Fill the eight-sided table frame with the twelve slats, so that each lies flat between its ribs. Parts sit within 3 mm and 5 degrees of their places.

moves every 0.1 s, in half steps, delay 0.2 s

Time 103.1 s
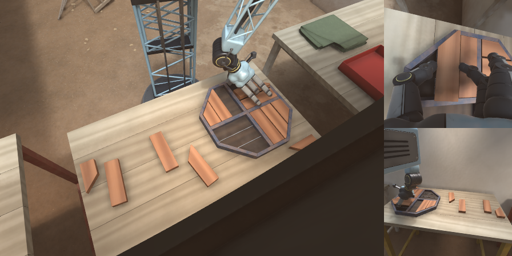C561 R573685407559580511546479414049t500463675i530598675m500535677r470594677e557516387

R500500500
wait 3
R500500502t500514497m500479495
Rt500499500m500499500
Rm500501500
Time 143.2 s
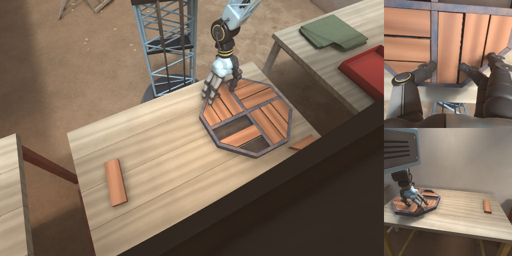C561 R542684400512596476412500453053t500461676i530598675m500537678r470596675e565507398

Rt500498500i500514489r500517488
R502490498500502500500i500510493r500512491
R508470496500504500500r500508494
R526460483500512500500i500503498
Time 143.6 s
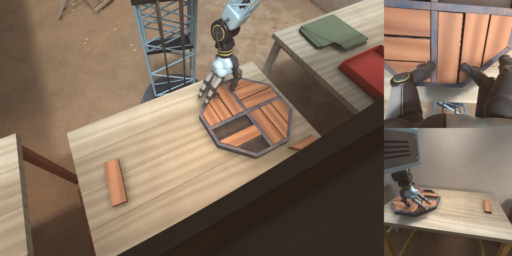C561 R542684400512596476411500454059t500458675i530620661m500541678r470619662e565506398

R551468465500524500500i500501499
R553484465500526500500
R532494481e494484502
Ri500501499e477496477
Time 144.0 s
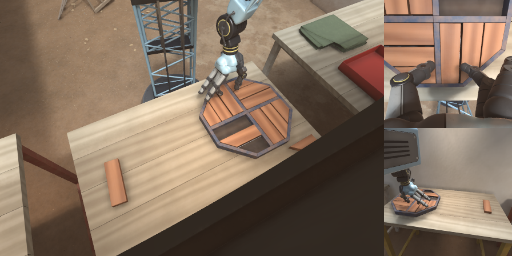C561 R549678395509596475407500464060t500458675i530624658m500541678r470625657e565497402

R496498498e467500465
Re463502463
R500500500e463504465
R498500500e463504465
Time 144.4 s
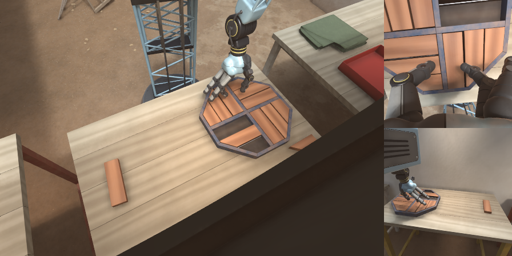C561 R551677394508596475405499468060t500458675i530624657m500541678r470624657e559496397

Re461504463
Re457506461
Re455508461
R498500500e457508463
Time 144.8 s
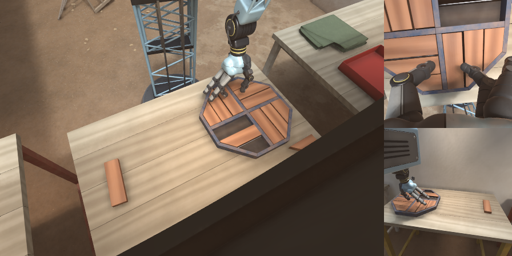C561 R551677394508596474405499467060t500457675i530624657m500541678r470624657e552496390

Re455510463
R500500500500500500500e455510463
Re455510465
Re453512465
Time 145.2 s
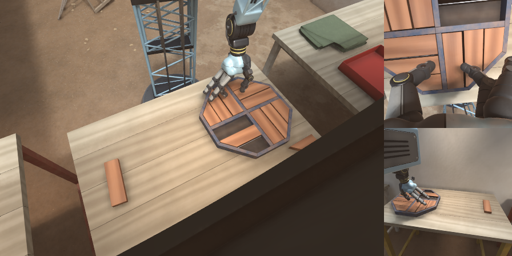C561 R551677394508596474405499467060t500457675i530624657m500541678r470624657e543498383

Re449516463
R498500500e447518463
R502500498500502500500t500498500m500502500e451518467
R528500481500514500500t500497500
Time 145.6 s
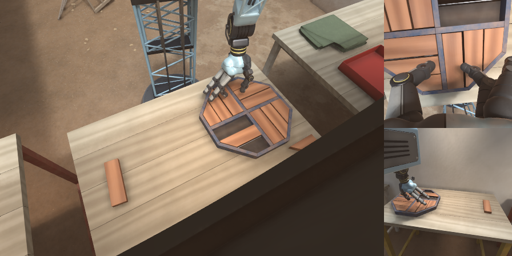C561 R551677394508596474405499468060t500457675i530624657m500541678r470624657e534500376

R557498463498528498500
R577498450498536498500
R579496448498536500500
R577496446498536500500
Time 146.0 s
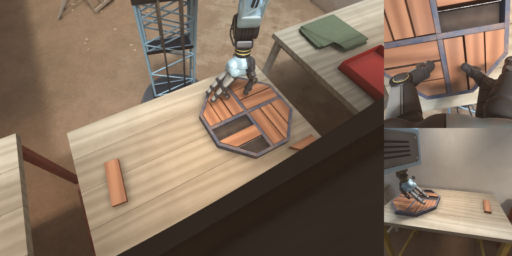C561 R559677389505596473402499480063t500455675i530625657m500542678r470624657e536500377

R579496448498536500500
R579496448498538500500
R579496448496538502500
R577496448496538502500e528522511
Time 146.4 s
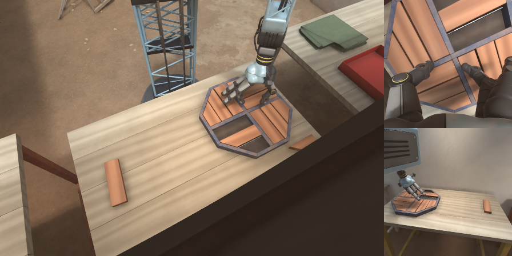C561 R575676378497596471400499507064t500455675i530625657m500542678r470624657e547499385

R577498448498536500500
R575498446498536500500
R575498446498536500500
R577496448498538502500
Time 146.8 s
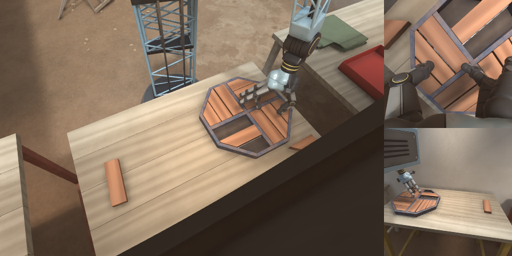C561 R591676367488595472406498533064t500455675i530625657m500542678r470624657e551505385

R577498448498538500500
R577498448498536500500
R579498446498536500500
R577496446498536500500
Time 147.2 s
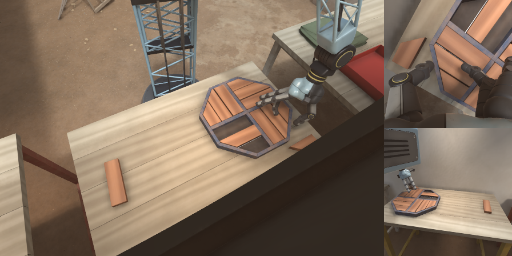C561 R606675356480595475418497558064t500455675i530625657m500542678r470624657e553517383

R575498448496534500500
R569498452496530500500
R563500459498528500500
R553506463498524500500
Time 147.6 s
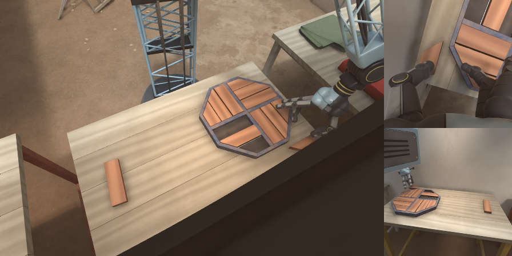C561 R622675345473594481436497576064t500455675i530625657m500542678r470624657e559534386

R537514473498518500500
R524516483498510500500
R512512492498504500500
R506504490498502500500
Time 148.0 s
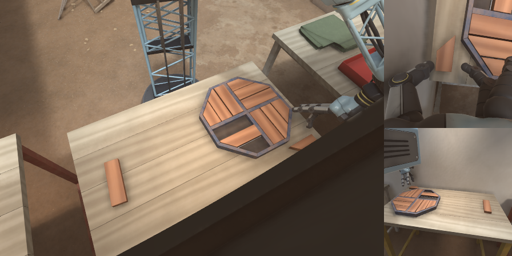C561 R631677339469594486449496586063t500456675i530625657m500542678r470624657e565549391

R504502490
R504502490t500496500
hold
Rt500495500
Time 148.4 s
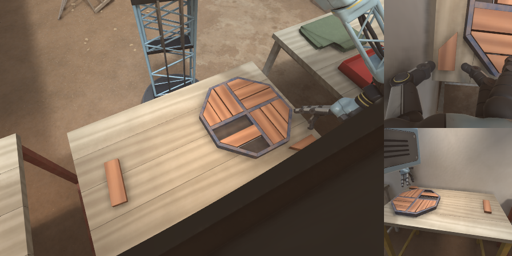C561 R632678339470594484450499587061t500458676i530625657m500542678r470624657e565549391

Rt500494500
hold
Rt500493500
hold
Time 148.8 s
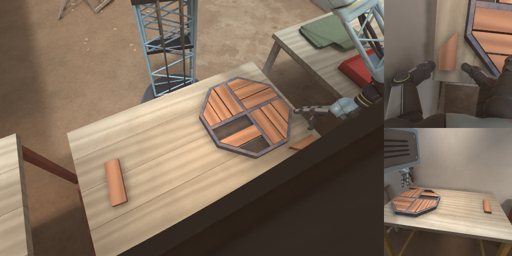C561 R632678339471594483450500587062t500457676i530625657m500542678r470624657e565549391

R500506490t500493500
R494524486508502506500t500493500
R488542482510502508500
R488552480t500494499
R490548482508502508500t500494499
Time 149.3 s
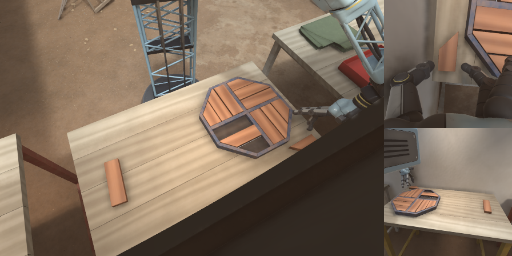C561 R631682339470594484450499587064t500455677i530625657m500542678r470624657e565553392

R494540484
R498532486t500501500m500498501
R500516488t500506500m500494501
Rt500510499m500491500
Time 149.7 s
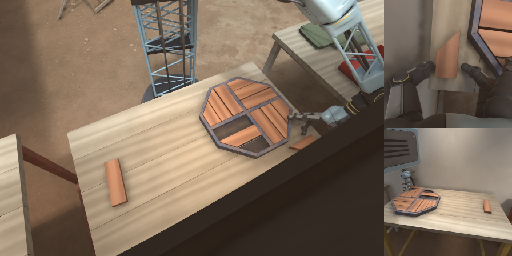C561 R630690338470594483450499586064t500455676i530625657m500542678r470624657e565562394

Rt500506500m500489500
Rt500503499m500496499
R496502492t500511497i500496504m500480495r500498502
Rt500521493i500493506m500466488r500494505
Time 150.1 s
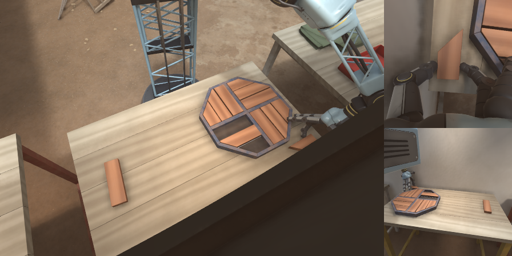C561 R630691337469594484450498586052t500463677i530625657m500538679r470624657e566564395

Rt500526491m500458484r500491508
R496494492i500492506r500491507
R496480492t500526491i500492506m500457484r500492506
R498464490i500492506r500492506
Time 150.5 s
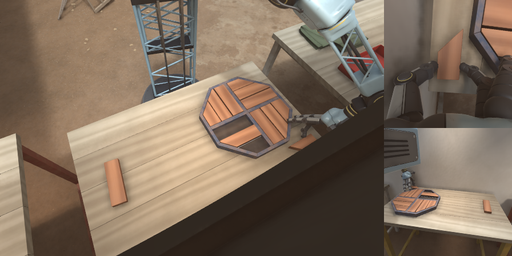C561 R630691337468594485450497586049t500465676i530618663m500537678r470617664e566565395

R500444490i500492505r500492505
R500438490i500492505m500458484r500492505
R502442490i500492505r500496502
R502456490t500524491i500492505r500495503
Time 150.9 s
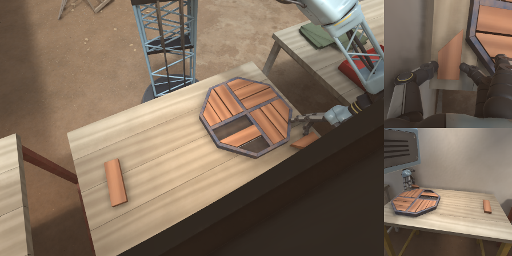C561 R629683337467593486450495587049t500466676i530608670m500538678r470607671e565557392

Ri500493504r500495503
R504486490
hold
hold
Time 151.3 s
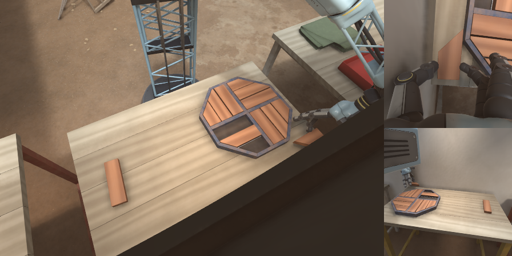C561 R629678337467593487450495587049t500466676i530600675m500538678r470602674e564553391

R484482488502502498500i500498501r500499500e488466486
R462474487
R428476488502502496500
R404490492504502494500t500525492m500457484r500497501
R390494493506504494500
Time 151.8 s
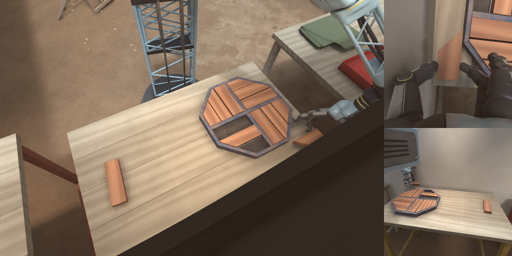C561 R625676336468594487451495587049t500465676i530598675m500537678r470600674e559543385

R386496493506504494500i500499500r500496502
R384496493506502494500
R384496495506502494500
R388498495504502494500i500498501r500498500e425446466
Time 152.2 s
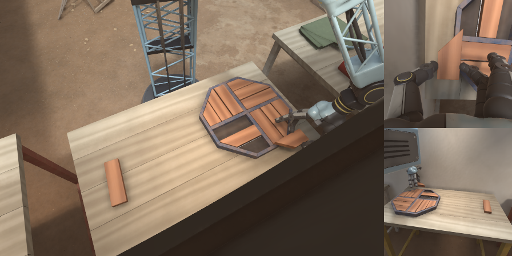C561 R603675334473596490452495588049t500465675i530597676m500537678r470597676e543527374

R394502494504502496500e429456472
R422508496504502498500e450474481
R452514495504502498500
R478514498
